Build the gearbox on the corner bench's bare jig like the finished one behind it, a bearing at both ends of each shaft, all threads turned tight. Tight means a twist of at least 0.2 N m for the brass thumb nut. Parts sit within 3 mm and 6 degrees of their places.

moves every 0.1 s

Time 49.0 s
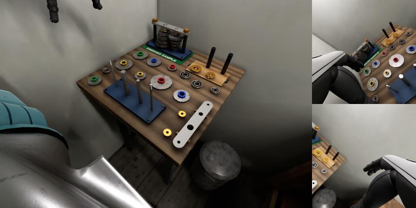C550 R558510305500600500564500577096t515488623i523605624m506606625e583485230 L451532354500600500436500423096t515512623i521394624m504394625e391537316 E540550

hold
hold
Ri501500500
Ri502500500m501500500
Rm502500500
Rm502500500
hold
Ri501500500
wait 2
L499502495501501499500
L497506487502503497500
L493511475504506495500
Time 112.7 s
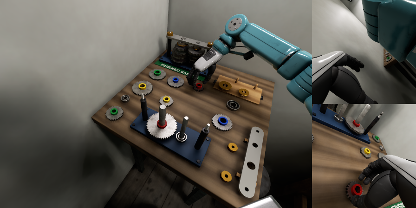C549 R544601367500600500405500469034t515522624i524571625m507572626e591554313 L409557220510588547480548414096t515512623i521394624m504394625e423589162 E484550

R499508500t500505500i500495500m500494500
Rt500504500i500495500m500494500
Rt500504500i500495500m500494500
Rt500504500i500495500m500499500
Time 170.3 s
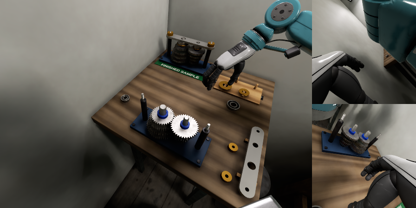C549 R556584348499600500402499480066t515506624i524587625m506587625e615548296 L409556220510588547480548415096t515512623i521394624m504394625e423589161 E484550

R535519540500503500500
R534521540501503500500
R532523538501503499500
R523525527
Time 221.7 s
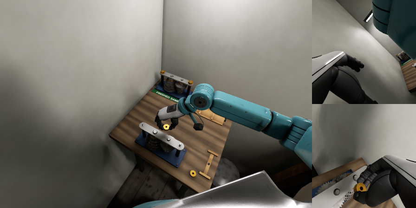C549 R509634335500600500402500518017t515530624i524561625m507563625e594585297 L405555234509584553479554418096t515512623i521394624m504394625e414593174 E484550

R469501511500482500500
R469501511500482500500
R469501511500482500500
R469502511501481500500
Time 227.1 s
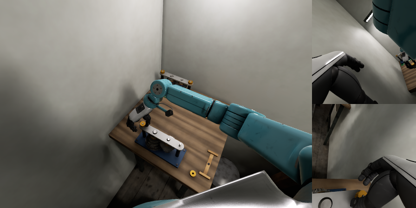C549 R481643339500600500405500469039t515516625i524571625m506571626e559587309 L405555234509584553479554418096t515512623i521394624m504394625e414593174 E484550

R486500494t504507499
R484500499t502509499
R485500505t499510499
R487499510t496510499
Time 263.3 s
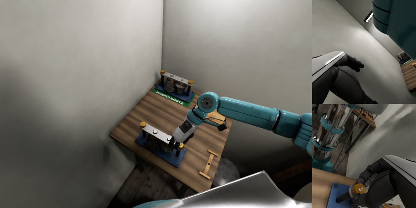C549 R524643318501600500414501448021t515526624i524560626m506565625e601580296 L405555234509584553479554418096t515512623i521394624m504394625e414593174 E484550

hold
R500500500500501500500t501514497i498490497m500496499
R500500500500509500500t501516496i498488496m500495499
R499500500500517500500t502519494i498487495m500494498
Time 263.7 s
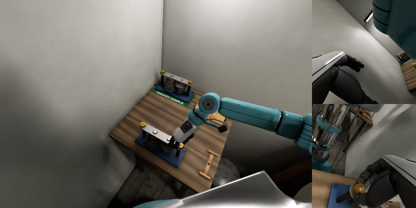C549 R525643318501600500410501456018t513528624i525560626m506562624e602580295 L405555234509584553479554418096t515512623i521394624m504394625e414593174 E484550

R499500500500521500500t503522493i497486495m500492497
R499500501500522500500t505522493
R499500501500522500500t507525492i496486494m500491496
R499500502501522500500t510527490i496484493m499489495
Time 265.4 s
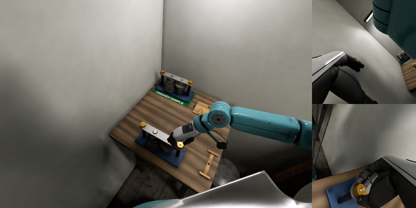C549 R524643317501600499400501502020t505527623i526560625m507564624e609578288 L405555234509584553479554418096t515512623i521394624m504394625e414593174 E484550

R499489500t502498500i500503500m500502500
R495480503t503496500i500506500m500505500
R482480512500501500500t505493501i499511500m500508501
R468484521500501500500t506496501m500506501
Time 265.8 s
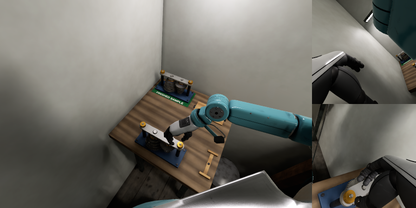C549 R521636320501600499400501502030t508523624i526566625m507569625e608578291 L405555234509584554479554418096t515512623i521394624m504394625e414593174 E484550

R460490526t506498501i498506500
R457496528501501500500
R457500528
R457501528501501500500
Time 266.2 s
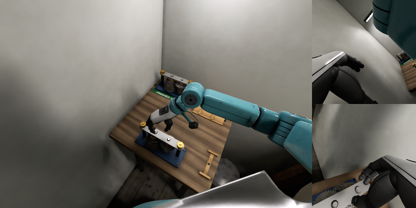C549 R501634333501600499400501504036t514521625i524572625m507572625e590585300 L405555234509584553479554418096t515512623i521394624m504394625e414593174 E484550

R458503528t501501500
R459506527
R467508521501501501500
R478509514
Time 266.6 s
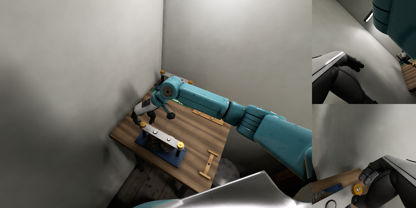C549 R486637343500600499400500505035t515522625i524572625m507572625e572587307 L405555234509584553480554418096t515512623i521394624m504394625e414593174 E484550

R489506507
R497502502501500500500
hold
hold
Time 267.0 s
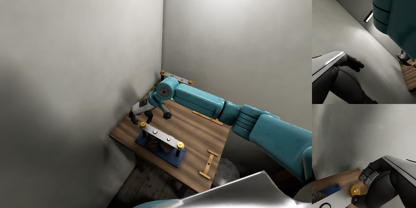C549 R484638344500600500400500505035t515522625i524572625m507572625e568587308 L405555234509584553479554418096t515512623i521394624m504394625e414593174 E484550

R500505500
R500510500
R500512500
R500511500
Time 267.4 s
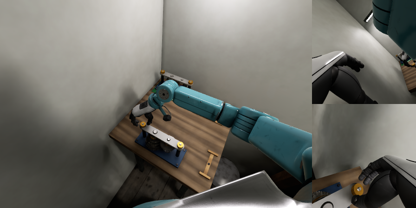C549 R484641344500600500400500505035t515522625i524572625m507572625e568588307 L405555234509584553479554418096t515512623i521394624m504394625e414593174 E484550

R500507500
hold
hold
Rt500503500i500497500m500497500
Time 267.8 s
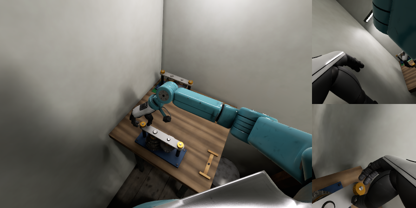C549 R484643344500600500400500505035t515522625i524572625m507572625e567589307 L405555234509584553479554418096t515512623i521394624m504394625e414593174 E484550

Rt500506500i500495500m500495500
Ri500495500m500495500
Rt500505500i500495500m500495500
Rt500500499i500495500m500495500
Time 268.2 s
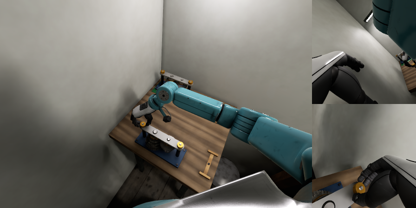C549 R484643344500600500400500505024t515526625i524566625m507566625e567589307 L405555234509584553479554418096t515512623i521394624m504394625e414593174 E484550

Ri500495500m500495500
Ri500495500m500495500
Rt500499500i500495500m500495500
Ri500499500m500499500
Rt501511498i499495498m499495498
Rt502523494i498491496m499491495
Rt503529490i497486494m499486493
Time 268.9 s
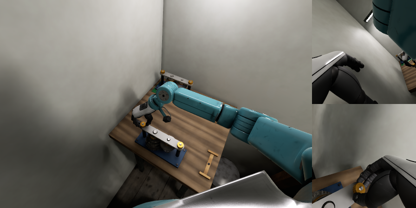C549 R484643344500600500400500505018t515527624i524561625m506561625e567589307 L405555234509584553479554418096t515512623i521394624m504394625e414593174 E484550

R500500500500501500500
R500500500500508500500t502527490i497485495m499485493
R500500501500517500500t501521493i498488496m499488495
R500500501500521500500t501519495i499489497m499489496
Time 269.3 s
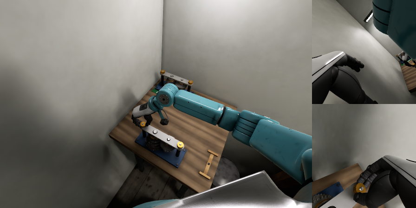C549 R484643344500600500402500521017t513528624i524559625m506561625e568590305 L405555234509584554479554418096t515512623i521394624m504394625e414593174 E484550

R500500501501522500500t503520494m500488495
R500500502501522500500t506524492i498489496m500486493
R500500502500522500500t508527491i497489496m499484493
R501500502500522500500t509528490i497489495m498484492
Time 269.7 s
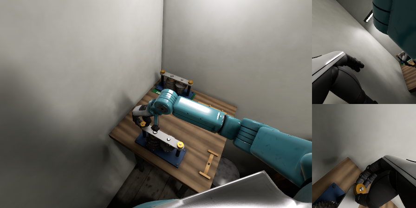C549 R483643344500600500413500550016t509528623i525558625m506561625e569594301 L405555234509584554479554418096t515512623i521394624m504394625e414593174 E484550

R501500502500522500500t511528490
R500500502500522500500i497489495
R500500502501522500500
R501500502501517500500t514527490
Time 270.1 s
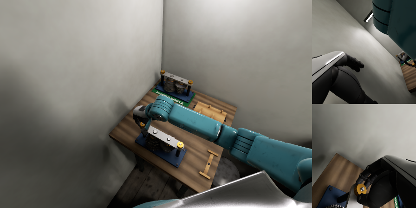C549 R483643344500600500432500573014t506530623i525556624m504561625e566599296 L405555234509584554479554418096t515512623i521394624m504394625e414593174 E484550

R500500500500498500500
Rt518527490m501484492
hold
hold
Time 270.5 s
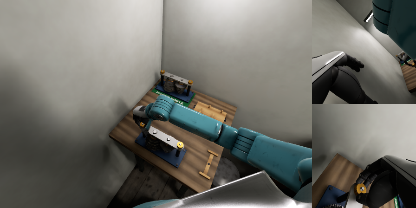C549 R483643343500600500428500570014t508530623i525557624m506561625e567599296 L405555234509584553479554418096t515512623i521394624m504394625e414593174 E484550

Rt517527489i496488495
Rt515523492i496489496m499485493
Rt506510498i498496499m500494498
Rt499500500i500501500m500501500
Rt500499500
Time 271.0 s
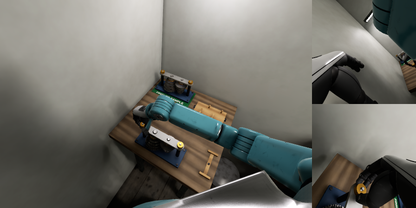C549 R483643343500600500428500570016t508528623i525558625m506562626e567599296 L405555234509584553479554418096t515512623i521394624m504394625e414593174 E484550

Rt501499500i500502500m500502500
Rt501498500i500502500m500502500
Rt501496500i500505500m500505500
Rt505495500i500510500m500507500
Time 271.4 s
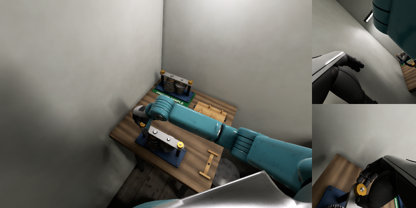C549 R483643344500600500429500570024t508524623i525562625m506566625e567599296 L405555234509584553479554418096t515512623i521394624m504394625e414593174 E484550

Rt506497501i499509501
Rt505500501m500503500
Rt504501501
Rm500499500
R500500501500499500500t503501500
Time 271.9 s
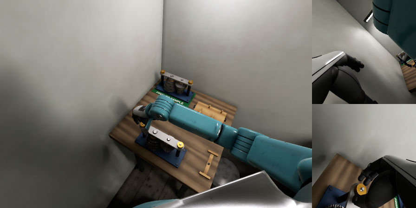C549 R483643344500600500429500570032t514523624i524570626m506570625e566599296 L405555234509584553479554418096t515512623i521394624m504394625e414593174 E484550

R500500500500482500500t502501500
R500500500500462500500i499500500
R501500501500467501500
hold
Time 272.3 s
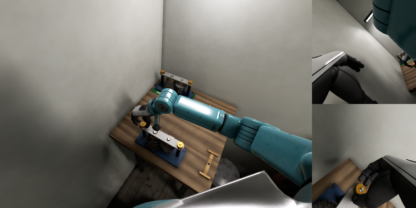C549 R483643343500600500408500540030t516524624i524570626m506570625e570593302 L405555234509584553479554418096t515512623i521394624m504394625e414593174 E484550

R500500500500497500500t499500500
hold
Rt499501500i500498500m500498500
Rt499505500i500495500m500495500
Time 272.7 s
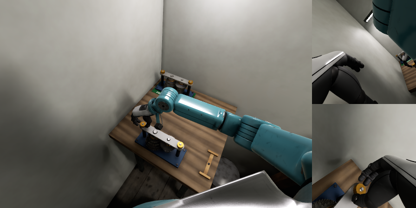C549 R483643344500600500407500537030t516524624i523569626m506569625e570592303 L405555234509584554479554418096t515512623i521394624m504394625e414593174 E484550

Ri500494500
Rt500505500i500494500m500495500
Rt500499500i500494500m500495500
Ri500494500m500495500
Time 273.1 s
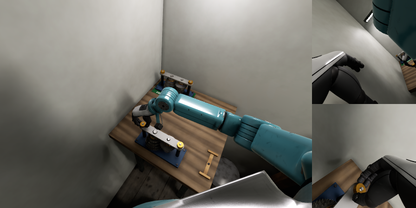C549 R483643344500600500407500537022t515527625i523563626m506564625e570592303 L405555234509584554479554418096t515512623i521394624m504394625e414593174 E484550

Ri500494500m501500500
Ri500494500
Rt501512498i499496498m500495498
Rt502522494i498492496m499490496
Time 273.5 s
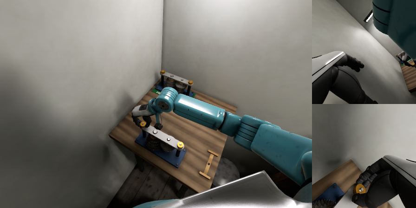C549 R483642344500600500407500537020t515525625i524559626m507562625e570592303 L405555234509584553479554418096t515512623i521394624m504394625e414593174 E484550

Rt502524492i498490495m499489495
R500500500500507500500t502522493
R500500501500516500500t502525492i498488496m499487495
R500500501500521500500t503527490i497487495m499485494
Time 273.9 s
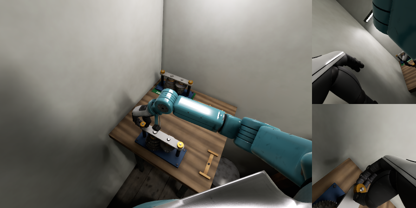C549 R483643343500600500412500547017t514528624i524558625m506562625e569594301 L405555234509584553479554418096t515512623i521394624m504394625e414593174 E484550

R500500501500522500500t505530489i497486495m499484493
R500500501500522500500t507530489
R500500502500522500500t509530489
R501500502500522500500t511530489i497488495
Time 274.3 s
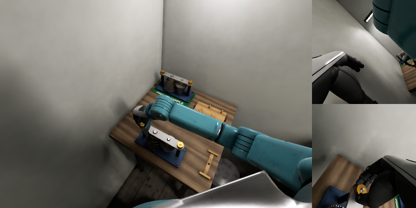C549 R483643343500600500431500572015t508528624i524555625m506562625e566599296 L405555234509584553479554418096t515512623i521394624m504394625e414593174 E484550

R501500502500522500500
R501500502500522499500t515530489m499483492
R502500502500522499500
R501500500500497500500t520530489m499482492
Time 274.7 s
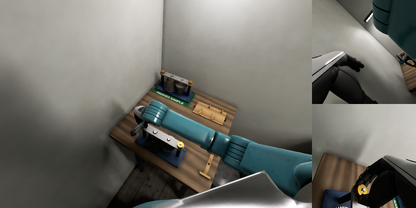C549 R483643343499600500456500590014t503529623i524554624m507563626e560603291 L405555234509584553480554418096t515512623i521394624m504394625e414593174 E484550

R501500500t522531489
hold
Rt521531488m497481491
hold
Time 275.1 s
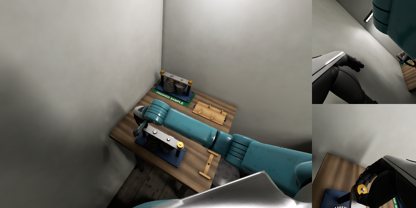C549 R483643343499600500446499584015t506529624i524555625m508563626e562602292 L405555234509584553479554418096t515512623i521394624m504394625e414593174 E484550

Rt516526491i497491496m498485493
Rt507510499i499497499m500494498
R500499501t500499500i500501500m502500500
Rt500499500i500501500m501501500
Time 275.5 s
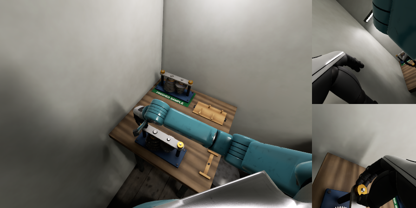C549 R483643343499600500446500584017t505527624i524556625m507564626e562602292 L405555234509584553480554418096t515512623i521394624m504394625e414593174 E484550

R501497500t501498500i500502500m501502500
R503489499t502498500i500503500m501502500
R507479497500498500500t502496500i500506500m501504500
R519479488500492500500t505492500i499514499m500509499
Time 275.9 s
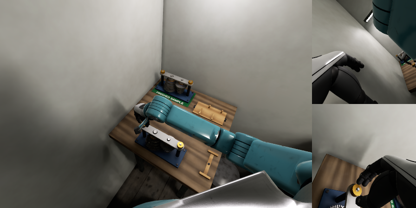C549 R485637342499600500445499583025t507524624i524561625m508568626e564601293 L405555234509584553480554418096t515512623i521394624m504394625e414593174 E484550

R532485479500485500500t506495500i500513500m499506499
R540492474499482500500t506498500
R543496473499481500500t504501501m499500500
R543500473499481500500
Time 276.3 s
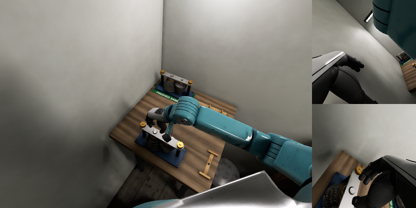C549 R502633332499600500425500566037t513520624i524572625m507572625e584597290 L405555234509584554479554418096t515512623i521394624m504394625e414593174 E484550

R542502473500481500500t502501500m499500500
R542504473500482500500e552468489
R541506474499482500500e547464489
R533509479499486500500e534470490
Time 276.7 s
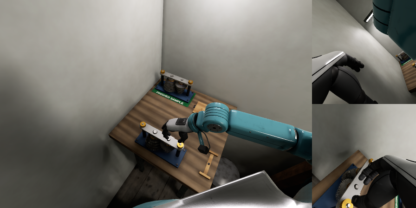C549 R519635321500600500410500544036t515521624i524572625m506572625e606584285 L405555234509584554479554418096t515512623i521394624m504394625e414593174 E484550

R523510486499490500500
R512507492
hold
hold
R500500500
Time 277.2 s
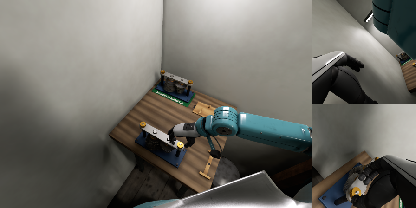C549 R524638318500600499408500539036t515521624i524572625m506572625e612579283 L405555234509584553480554418096t515512623i521394624m504394625e414593174 E484550

R500501500
R500505500
R500510500501499500500
R501512500
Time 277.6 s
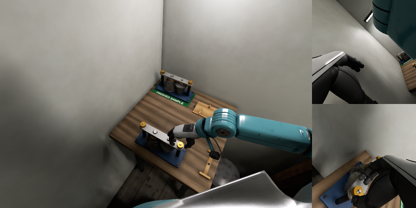C549 R524640318500600500408500538036t515521624i524572625m506572625e612579282 L405555234509584553479554418096t515512623i521394624m504394625e414593174 E484550

R500511501
R500507501
hold
hold
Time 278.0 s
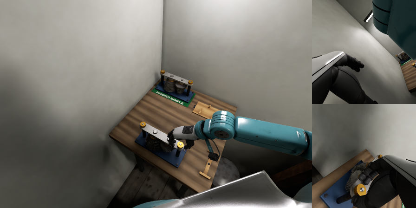C549 R524643318500600500407500538036t515521624i524572625m506572625e611580282 L405555234509584553479554418096t515512623i521394624m504394625e414593174 E484550

Rt500501500i500499500m500498500
Rt500504500i500496500m500496500
Rm500496500
Rt500504500i500496500m500496500
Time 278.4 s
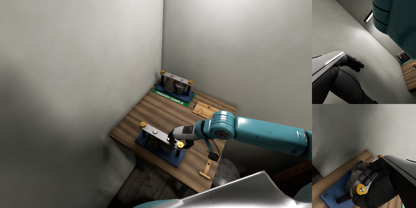C549 R524643318500600500407500538029t515524624i524569625m506569625e611580282 L405555234509584553479554418096t515512623i521394624m504394625e414593174 E484550

Rt500503500i500496500m500496500
Rt500499500i500496500m500496500
Rt500498500i500496500m500496500
Ri500496500m500496500
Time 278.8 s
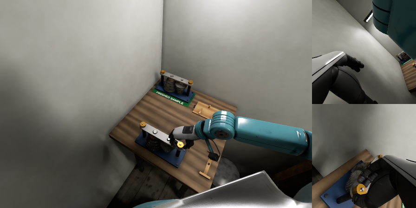C549 R524643318500600500407500538025t515524624i524564625m506564625e611580282 L405555234509584553479554418096t515512623i521394624m504394625e414593174 E484550

Ri500496500m500495500
Ri500496500m500501500
Ri500496500m500501500
Ri500496500
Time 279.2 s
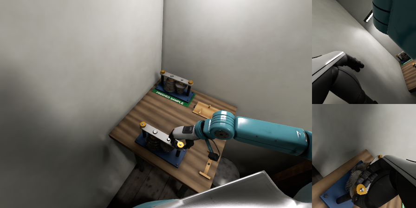C549 R524643318500600500407500538023t515523624i524560625m506564625e611580282 L405555234509584553479554418096t515512623i521394624m504394625e414593174 E484550

Ri500496500
Ri499495500
Rt501510498i499496498m500495498
Rt502521495i498492496m500490496
